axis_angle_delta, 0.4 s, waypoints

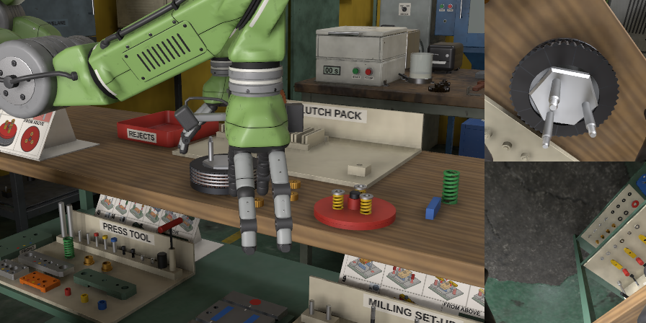R 450 -383 1040, 0 0 -100, 1 100 0, 126, tips 18 -89 137, 18 89 137, -18 89 137, -18 -89 137. L 457 149 987, 0 -1 -100, -100 -9 0, 126, tips 18 90 136, 18 -91 136, -18 -91 136, -18 91 136. Base. Camera 369 -1048 1302, 9 96 -28, 99 -10 -2

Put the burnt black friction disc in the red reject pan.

right position: 0.0 0.0 0.0; thumb: 0.0 0.0 0.0; index: 0.0 0.0 0.0; middle: 0.0 0.0 0.0; ring: 0.0 0.0 0.0
left position: -0.2 3.1 -4.7; rotation: 0.86 -0.51 0.03 0.4; index: 0.0 0.0 0.0; middle: 0.0 0.0 0.0; ring: 0.0 0.0 0.0
base: 0.0 0.0 0.0
